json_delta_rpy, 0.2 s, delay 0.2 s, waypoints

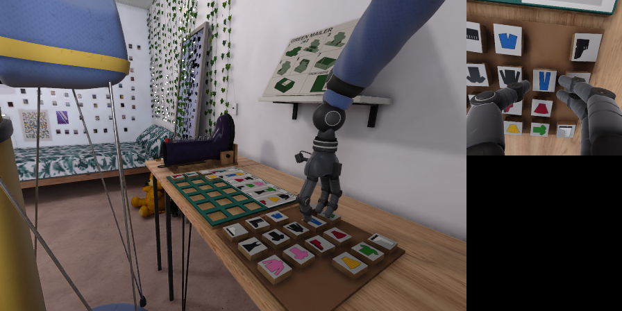R 540 -477 796, 1 0 -100, 99 -15 1, 51, tips 0 -37 176, 15 36 178, -15 36 178. Camera -17 -719 1083, 66 71 -23, 74 -68 4

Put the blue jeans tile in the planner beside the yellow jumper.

{"arm": {"position": {"x": 0.4, "y": 1.0, "z": -10.2}, "grip": 0.33, "thumb": {"thumb_x": 0.0, "thumb_y": -0.2, "thumb_z": 0.0}, "index": {"index_x": 0.0, "index_y": -0.6, "index_z": 0.0}, "middle": {"middle_x": 0.0, "middle_y": -0.6, "middle_z": 0.0}}}
